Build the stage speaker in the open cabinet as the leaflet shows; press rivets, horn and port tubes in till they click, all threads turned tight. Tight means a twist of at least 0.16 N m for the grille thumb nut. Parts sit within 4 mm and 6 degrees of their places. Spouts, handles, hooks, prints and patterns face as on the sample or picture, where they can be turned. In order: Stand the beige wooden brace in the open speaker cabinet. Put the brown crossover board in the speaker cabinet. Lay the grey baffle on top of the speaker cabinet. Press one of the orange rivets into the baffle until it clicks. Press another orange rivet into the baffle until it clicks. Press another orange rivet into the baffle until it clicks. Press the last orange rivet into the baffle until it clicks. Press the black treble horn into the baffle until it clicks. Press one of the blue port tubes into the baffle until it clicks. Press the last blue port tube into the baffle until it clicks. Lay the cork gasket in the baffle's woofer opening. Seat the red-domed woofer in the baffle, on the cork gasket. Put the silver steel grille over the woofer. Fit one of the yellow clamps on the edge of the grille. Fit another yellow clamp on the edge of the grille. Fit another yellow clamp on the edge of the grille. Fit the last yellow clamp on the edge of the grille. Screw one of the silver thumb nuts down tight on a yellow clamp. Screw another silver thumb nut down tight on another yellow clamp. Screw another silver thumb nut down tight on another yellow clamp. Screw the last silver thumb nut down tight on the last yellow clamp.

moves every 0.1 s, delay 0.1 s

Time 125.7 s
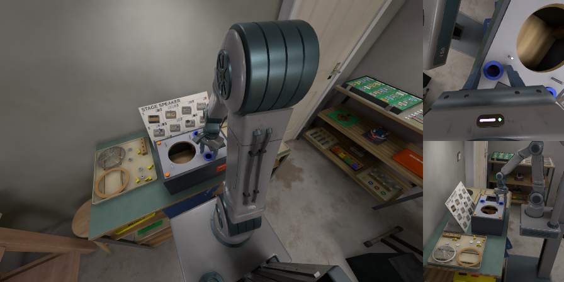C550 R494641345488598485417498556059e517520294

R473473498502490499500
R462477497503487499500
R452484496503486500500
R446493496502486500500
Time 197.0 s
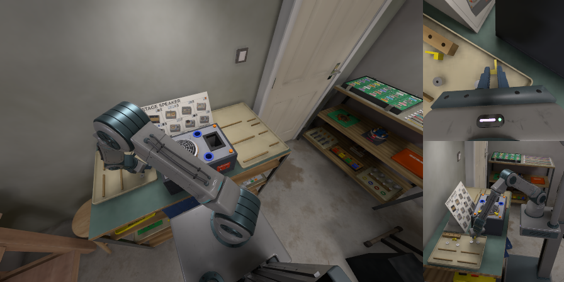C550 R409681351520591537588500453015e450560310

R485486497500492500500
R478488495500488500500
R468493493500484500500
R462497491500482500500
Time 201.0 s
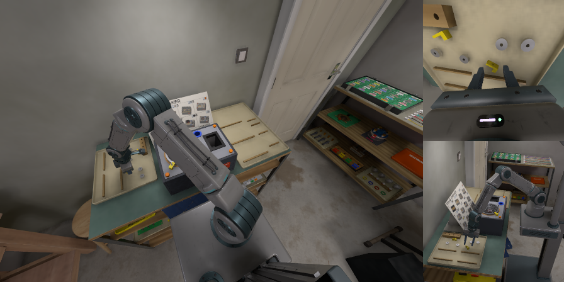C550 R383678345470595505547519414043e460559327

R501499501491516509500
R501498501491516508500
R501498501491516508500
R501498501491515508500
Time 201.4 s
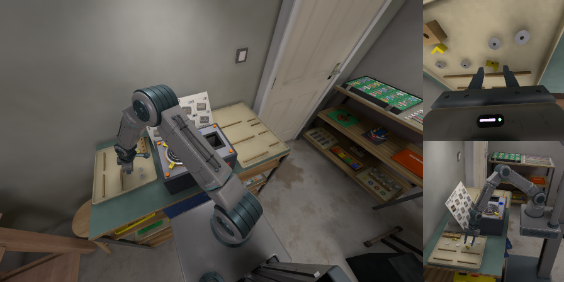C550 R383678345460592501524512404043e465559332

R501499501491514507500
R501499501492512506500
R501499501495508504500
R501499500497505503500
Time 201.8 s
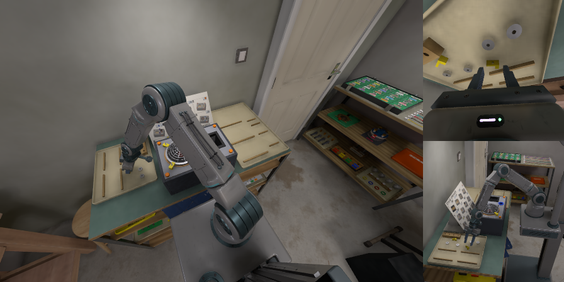C550 R384677346452588499505501400043e469559336

hold
hold
R499500500500500500500
hold
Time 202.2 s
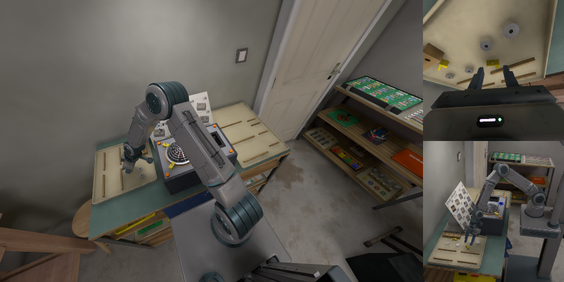C550 R384677346450587499502500400043e469559337

R500500500
hold
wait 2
R500505501
R501510501500499500500
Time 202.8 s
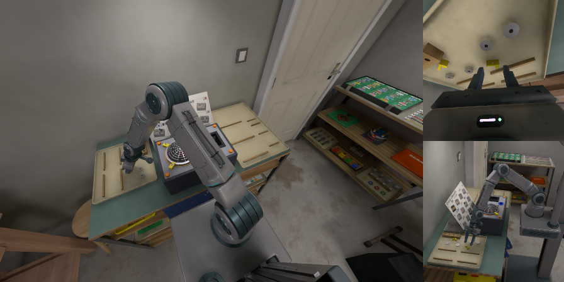C550 R384677346450587499502500400043e469560337

R501514501
R500514501
R500512500
R500508500
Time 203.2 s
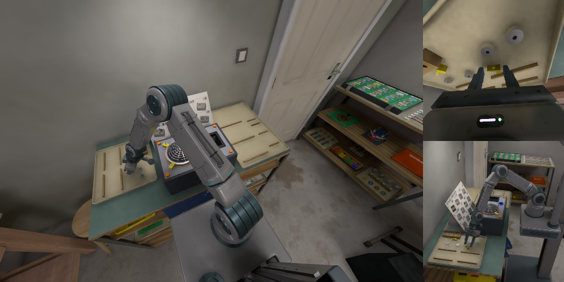C550 R384683346450587498503500400043e467564339

hold
hold
R500500500500500500460
R500500500500500500460
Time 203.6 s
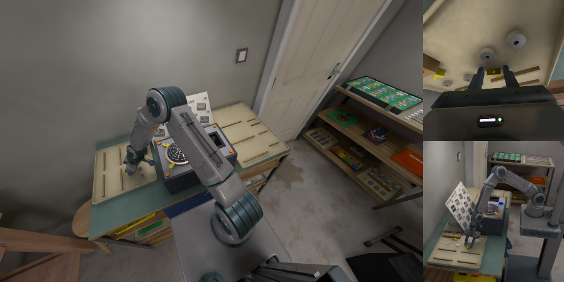C550 R384684346450587498503500400043e467564339

R500500500500500500460
hold
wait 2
R500497500
R500492500501499501500
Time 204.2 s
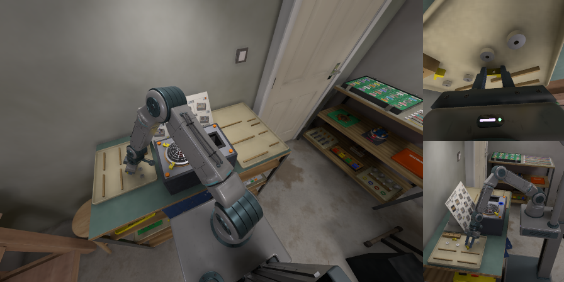C550 R384684346450587498503500400031e467564339

R498482501503497501500
R496473503505495501500
R492462504508492501500
R491455506510490501500
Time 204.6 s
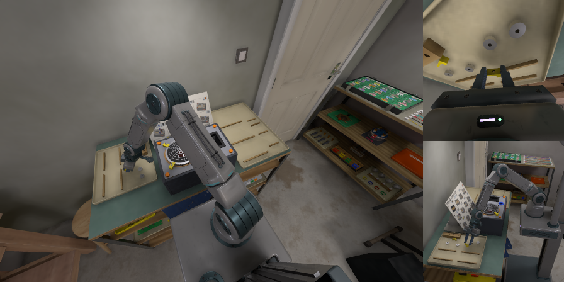C550 R382674347449586501509507401031e470558336

R490452508513487501500
R491453508514486501500
R493455508514486501500
R496457509514486501500
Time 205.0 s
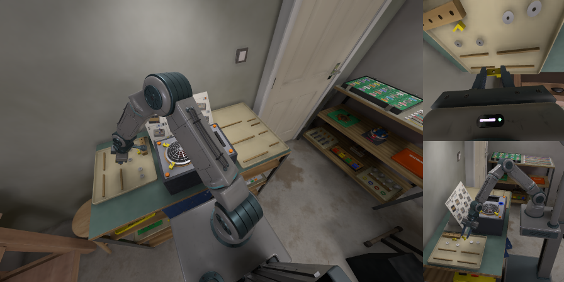C550 R378655350447584507527525407031e475548329

R499460509515486501500
R501463508515486501500
R503466507515486500500
R506469509515486500500
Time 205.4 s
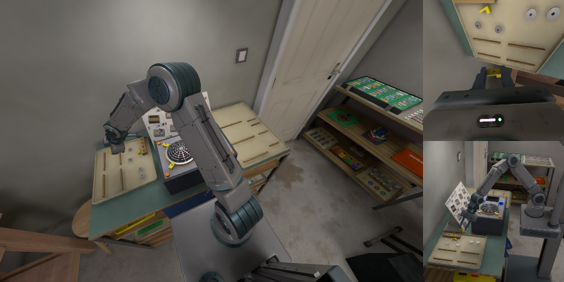C550 R379639353443581514544544422031e481541325

R508471508515486500500
R511472508515486500500
R513474507515486500500
R515477508515486500500
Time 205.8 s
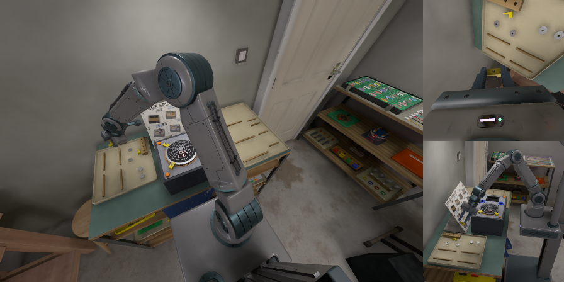C550 R383628357440578519558559443031e489536322

R516480508515486500500
R518481508515487500500
R521484507515487499500
R522485507515487499500
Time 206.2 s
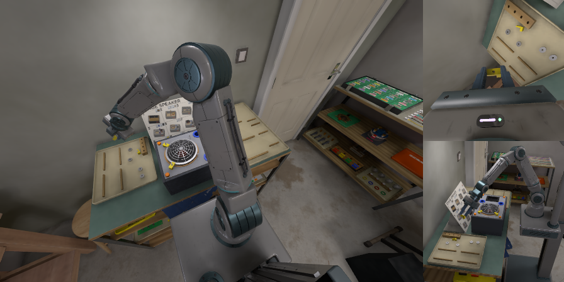C550 R390620360436573524566568469031e499532320

R524487508515487499500
R525489508515487499500
R527491507516487499500
R529492506516487499500
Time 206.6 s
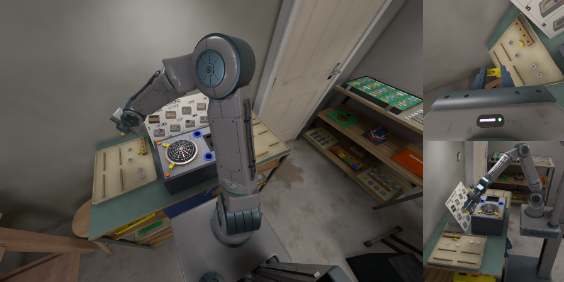C550 R400615363432568528570571498031e509529318

R530494506516487498500
R532496507516487498500
R533498506516488498500
R534500506516488498500
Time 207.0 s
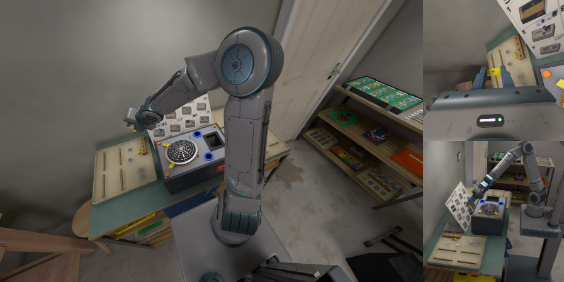C550 R413613366428563530570567527031e520527315

R535501505516488498500
R536503506516488498500e526500494
R538505505516488497500e524500493
R539506505516488497500e520499491
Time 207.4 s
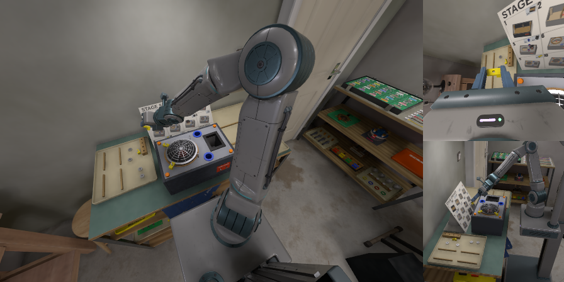C550 R428614368425558532565555553031e530526312

R540508505516488497500e514497489
R541510505516488497500e512498490
R542511505516489496500e512499492
R543513504516489496500
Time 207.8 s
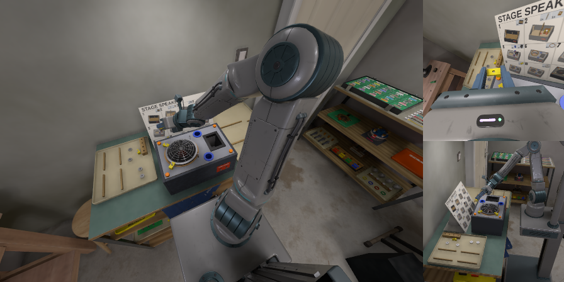C550 R445618371422553532556538574031e535525308

R543515503516489496500
R544517503516488496500
R544519503516489495500
R542520502515489495500
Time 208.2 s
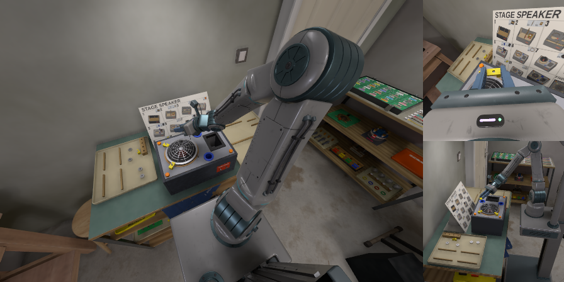C550 R463625372420550532545516588031e543527309

R535520501512491495500
R526520501509493496500
R515516501506496498500
R507511500503498499500e514509509
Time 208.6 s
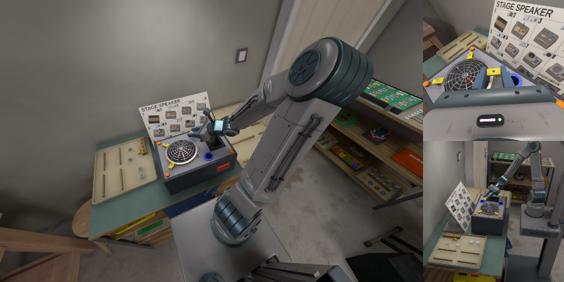C550 R474632373419550531536500593031e552532314

R502505500
hold
hold
R500500500
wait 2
R496501502
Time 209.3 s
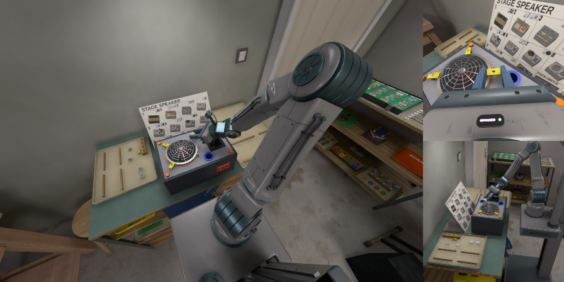C550 R475634373419550531535500594031e554533315

R491503504
R488504506499500501500
R489504505
R494504503
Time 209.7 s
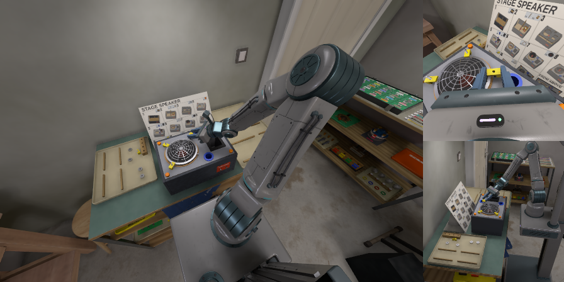C550 R471635375418549530535501594031e554535319

R498504501
R500504500
R500505500
R500506500496500502500
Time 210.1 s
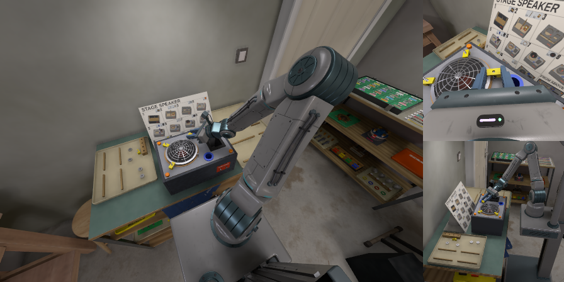C550 R470637375419549531536501593031e555537321

R500507501491500503500
R501507501489500504500
R501505501489500504510
R500503500493500503505
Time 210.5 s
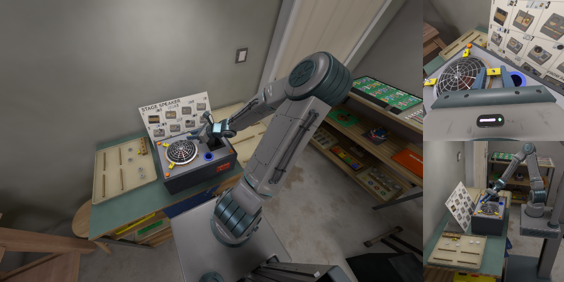C550 R470639375416549524535515592038e558540325

R500501500
hold
hold
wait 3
R502493499
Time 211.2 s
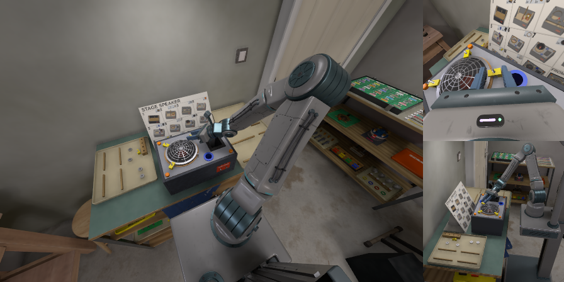C550 R470640376416549523535518592036e559541326

R505486499
R505479498
R503478499497502501500e489484479
R501485500483510505500
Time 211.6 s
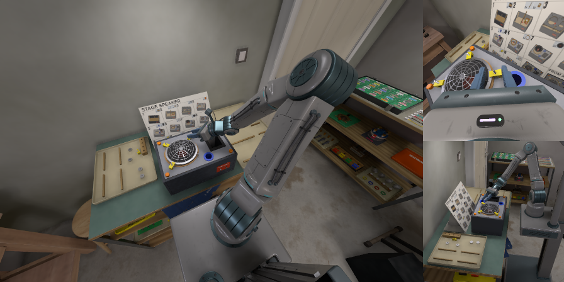C550 R472634375416549523535518592036e555535319

R500494500467519509500
R500500501458524511500
R500500500456525512500
R501500500456526512500
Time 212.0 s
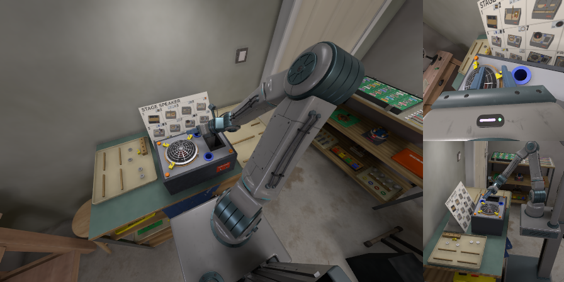C550 R472631375416549522551559563036e551533317

R500500500457526512500e496499500
R500500500457526512500
R500500500456526512500
R500500500456525512500
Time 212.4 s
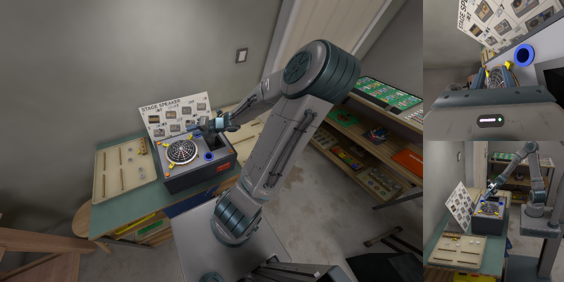C550 R472631375416549523549587496036e549532317

R499500500456525512500
R500500500456525512500
R500500500459524511479e497499499
R495500500473517506500
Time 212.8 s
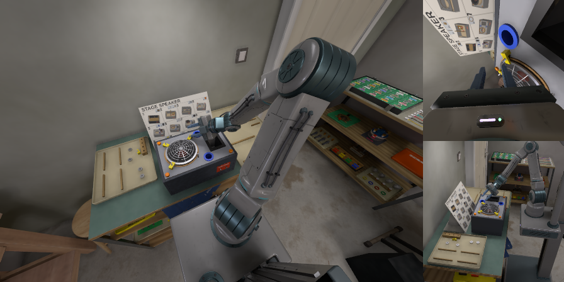C550 R472631375415549522523570432036e547531317

R489499500487510501500
R476498500493508497500
R465498500493509495500
R456498502491512493500
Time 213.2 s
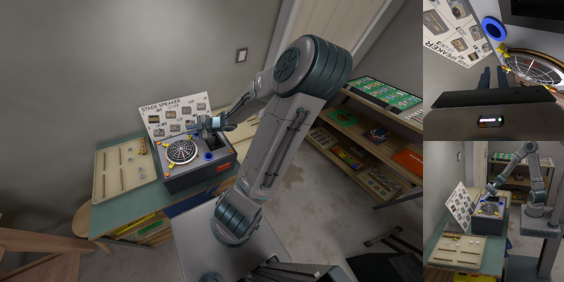C550 R465630375419553525509554416015e540529316

R450499503490514492500
R447502504490515492500
R447505505490515492500
R450508506490515491500
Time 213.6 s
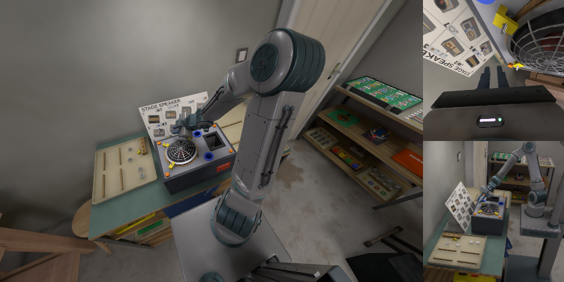C550 R445631376431565531498541409015e528528319

R452510506491514491500
R453513506491514491500
R453515507491514491500e447511512
R454518508490514491500e449516516
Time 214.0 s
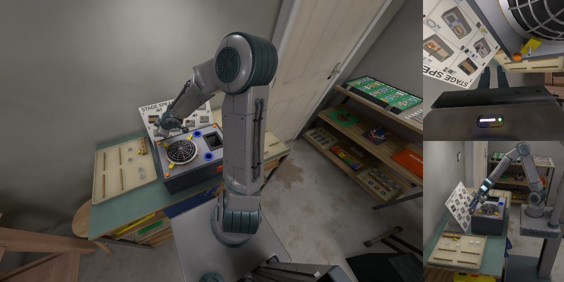C550 R425636378446577533483529406015e509532324

R454521508489514491500
R456524507489514490500
R459527507489514490500
R462529507489514491500
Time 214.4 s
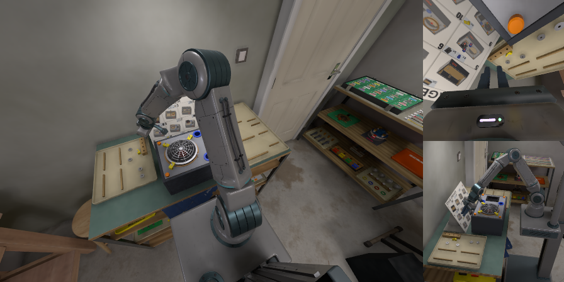C550 R406645381464589529468517407015e489543333

R465530506489513491500
R468531505489513491500
R471532504489514491500
R473533503489514491500
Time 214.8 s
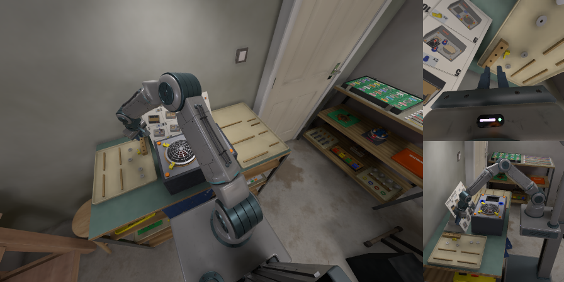C550 R392657382481596519452508412015e472562341

R476534502489514492500
R480532501489513493500
R484529500491511494500
R489521500493508495500
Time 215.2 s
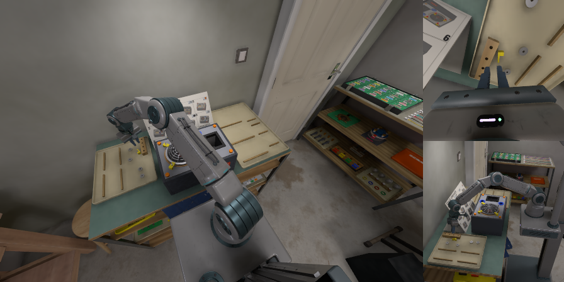C550 R383671383495600505437501422015e459584343

R493514500496505496500
R497506500498503498500
R499502500
hold
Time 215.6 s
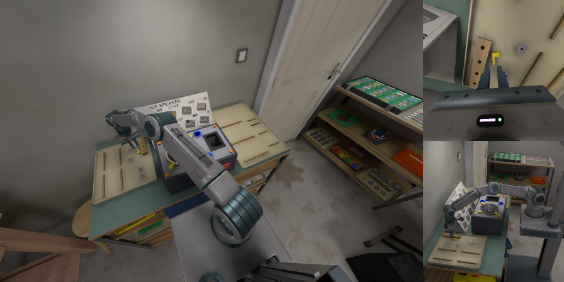C550 R381676383500600499432500427015e455592343

hold
hold
R500505499
R500511498
R500516499
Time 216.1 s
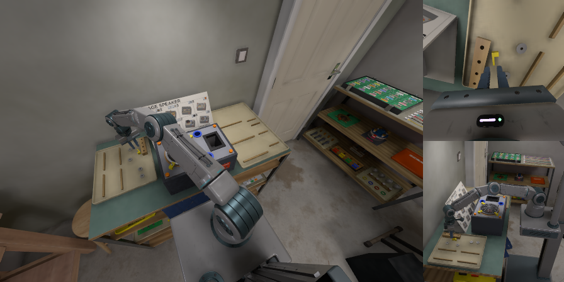C550 R380678382500600500432500427015e454593343

R500515500501500501500
R501512500
R501508500
hold
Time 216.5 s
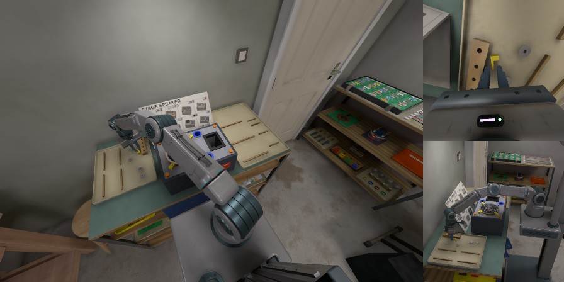C550 R380683382499600500432500427015e454595343

hold
hold
R500499500500500500485
R500500500
hold
